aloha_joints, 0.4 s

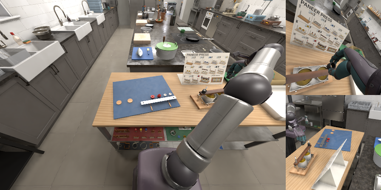R joints 44 42 -7 46 23 59 -31, 569 -457 1110, 0 -1 -100, 92 -39 1, 20, tips 14 28 124, 24 63 126, 6 64 125, -10 43 56, -22 42 51. Torso joints 627. Base. Head 0 48. Camera 21 156 1510, 67 0 -74, 0 -100 0
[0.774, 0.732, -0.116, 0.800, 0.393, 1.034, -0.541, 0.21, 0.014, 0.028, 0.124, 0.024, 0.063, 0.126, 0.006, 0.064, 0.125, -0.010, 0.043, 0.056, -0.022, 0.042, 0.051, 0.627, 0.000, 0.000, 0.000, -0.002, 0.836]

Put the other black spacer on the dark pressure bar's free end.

[0.773, 0.729, -0.116, 0.804, 0.393, 1.034, -0.540, 0.05, 0.015, 0.049, 0.117, 0.022, 0.051, 0.122, 0.005, 0.053, 0.121, -0.010, 0.043, 0.056, -0.021, 0.041, 0.052, 0.627, -0.001, -0.094, -0.003, -0.003, 0.836]
